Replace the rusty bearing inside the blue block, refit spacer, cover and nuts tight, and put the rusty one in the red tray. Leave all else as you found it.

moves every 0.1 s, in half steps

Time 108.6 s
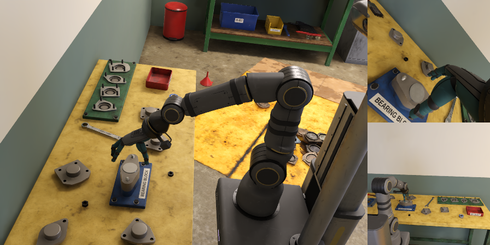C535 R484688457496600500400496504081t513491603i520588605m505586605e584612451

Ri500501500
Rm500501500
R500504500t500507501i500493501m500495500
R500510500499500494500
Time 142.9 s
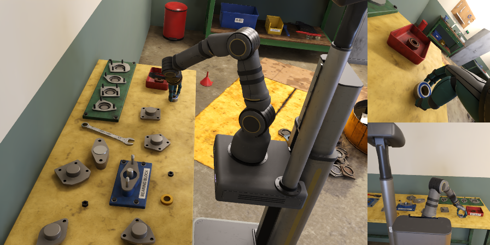C535 R516708585500600500538500592038t513510605i521561606m505561606e564617526

Rt500505499i499498499m500498499
Rt501513498i499495498m500495498
Rt502521497i499492498m500491497
Rt502520497i499491498
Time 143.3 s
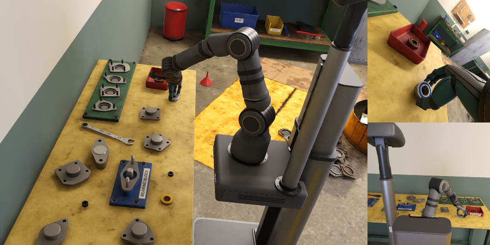C535 R516708585500600500538500592036t513512604i521561605m505560605e564617526

R500498500t502520496i499489498m500490497
R500490500500498500500
R500478500500496500500
R499456502500486500500
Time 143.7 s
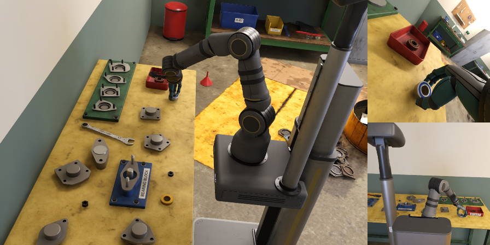C535 R516706585500600500537500593035t513512604i521560605m505560605e565617525

R498434499500474500500
R495408492500458500500
R491392480500442500500
R479400448500422500500
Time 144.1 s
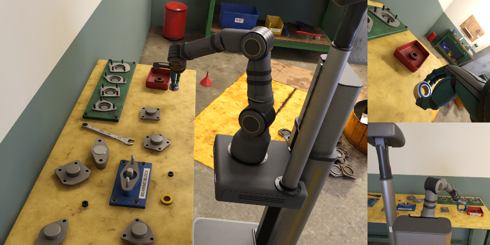C535 R515692583500600500513500599035t513512604i521560605m505560605e574613520

R463420414500408500500
R449452381500400500500
R439476363501398498500
R437492354498400499500
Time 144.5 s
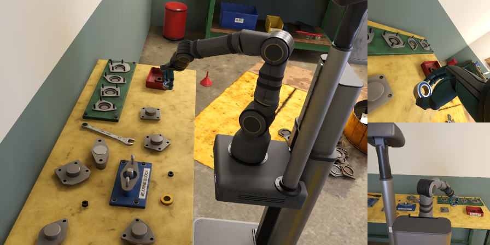C535 R509684567500600500465500594035t513512604i521560605m505560605e587612511

R435498350498400499500
R436500349498400499500
R436502349498400499500
R437502354498404499500
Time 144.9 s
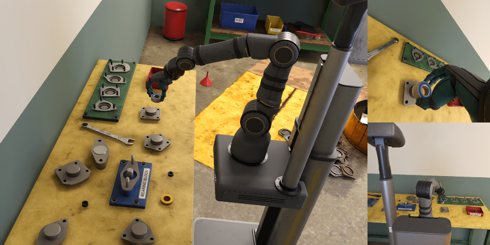C535 R497683539501600501416500554035t513512604i521560605m505560605e592612509

R441500364497410501500
R449500384497424501500
R458502403497436501500
R468502432499454502500
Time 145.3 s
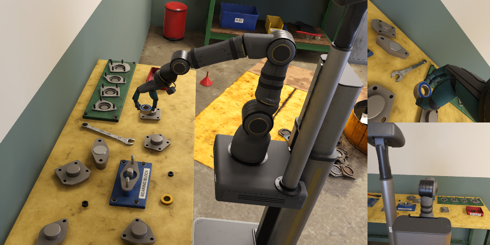C535 R489683520500600500401500514035t513512604i521560605m505560605e590612512

R479502455499470502500
R489500476500484500500
hold
hold
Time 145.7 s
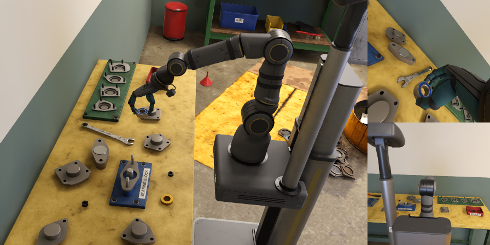C535 R487684516500600501400500504035t513512604i521560605m505560605e587612512

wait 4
R499500502
hold
hold
B500503500
B500512500
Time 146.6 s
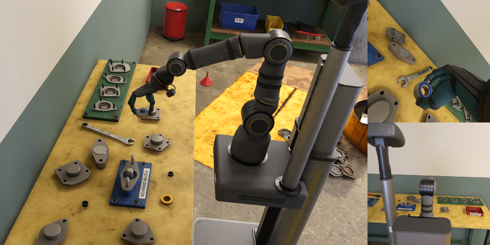C535 R487684516500600500400500504035t513512604i521560605m505560605e587612512

B500526500
B500540500
R499498494500500500500 B500552500
B500560500
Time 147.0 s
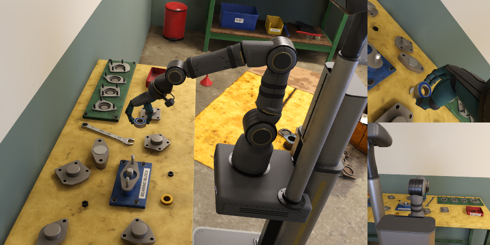C535 R486684499500600500400500504035t513512604i521560605m505560605e587612498

B500565500
B500567500
R499500502 B500566500
B500560500
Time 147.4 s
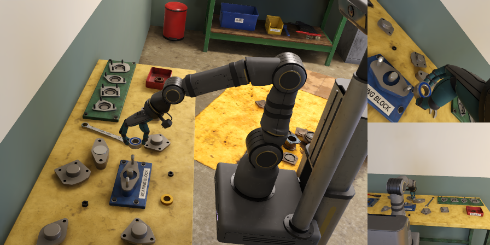C535 R485684471500600500400500504035t513512604i521560605m505560605e586612471

B500552500
B500541500
B500528500
B500513500
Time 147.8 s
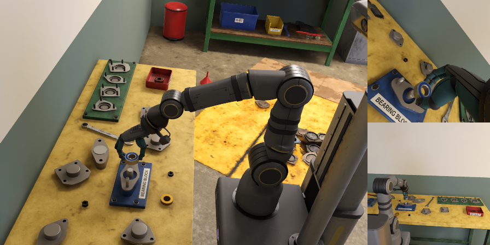C535 R485684456500600501400500504035t513512604i521560605m505560605e585612453

hold
hold
hold
hold
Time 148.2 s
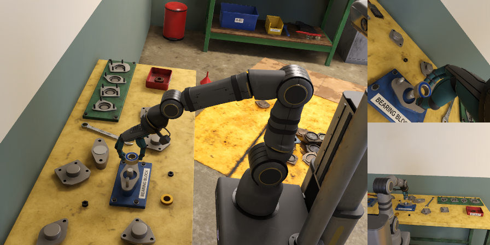C535 R485684456500600500400500504035t513512604i521560605m505560605e585612452

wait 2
R499506502
R500512500
R498524499
R498532499
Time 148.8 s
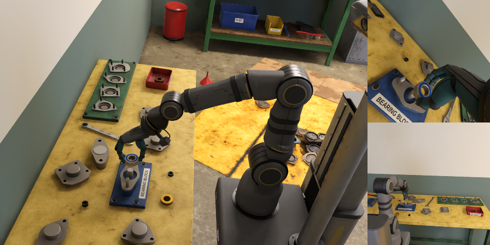C535 R485685456500600500400500504035t513512604i521560605m505560605e584612452

R497532501
R499526502
R499516502
hold
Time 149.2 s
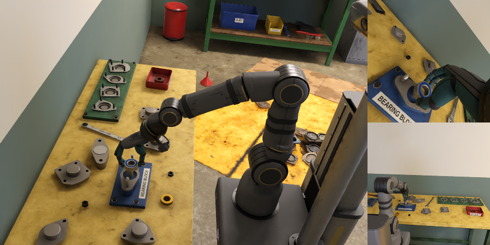C535 R484690456500600500400500504035t513512604i521560605m505560605e582612453

hold
hold
R497504501
R494508501
R494512501
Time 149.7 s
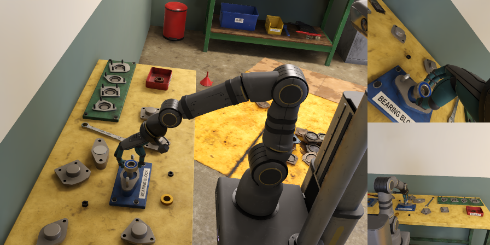C535 R484691456500600500400500504035t513512604i521560605m505560605e581612453

R496514502
R499514502
R499512502
Rt503520496i498489497
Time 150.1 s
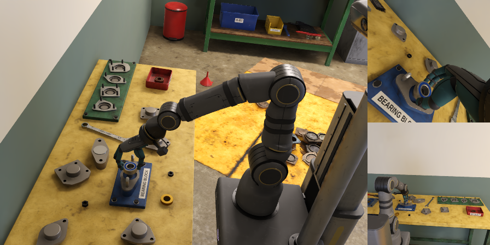C535 R484693456500600500400500504035t513512604i521560605m505560605e580612453

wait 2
Rt502515498i498492498m500493498
Rt501505500i499497500m500498500
R499500502499498502500t500499500i500501500m500501500
R500498500t500499500m500501500
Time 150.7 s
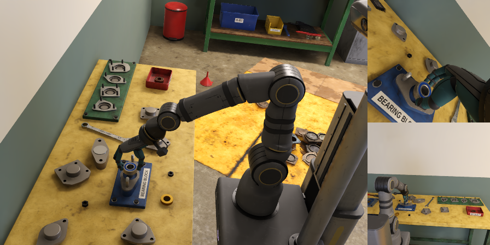C535 R484694456500600500400500504037t513511605i520561606m505561605e580612453

R502492501t500499500i500502500m500502500
R504484501t500498500i500502500m500502500
R504478501498502499500t500495500i500507500m500508500
R504476501i500510500m500510500
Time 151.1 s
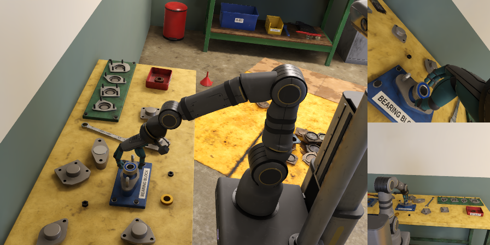C535 R484692456499600500400499503044t513508605i521564606m506564605e581612453

R503482499t500499500i500508500m500508500
Ri500503500m500503500
hold
hold
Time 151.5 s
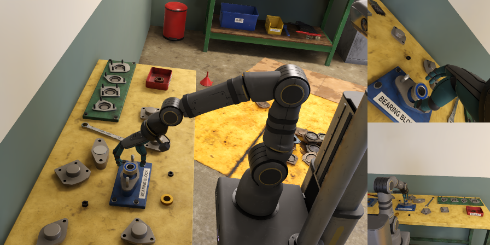C535 R485690456500600499400500504052t513507604i521572606m506572605e583612453

R499500502
hold
Rt500506500i499495500m500494500
Rt500512500i499490500m500489500
Rt500512500i500489500m500488500
Rt500504500i500495500m500495500
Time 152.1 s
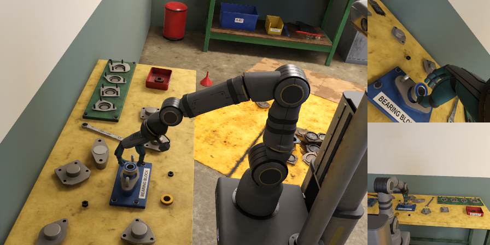C535 R485690456500600499400500504034t513516605i520563606m506562605e583612453

Rt501514497i499492498m500493498
Rt499500500i500497500m500497500
Rt499502500i500497500m500497500
Rt501517495i499490498m499491497
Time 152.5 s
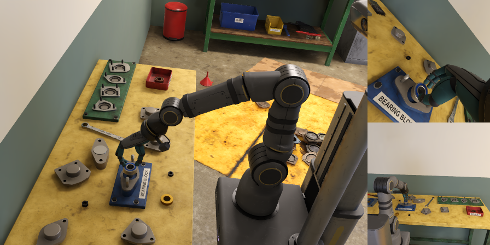C535 R485690456500600499400500504022t513522604i520557605m505557605e583612453

Rt500500501i500499500m500499500
Rt501511497i500494498m500495498
R499502502t499492502i501505501m500504502
R499508502501500498500
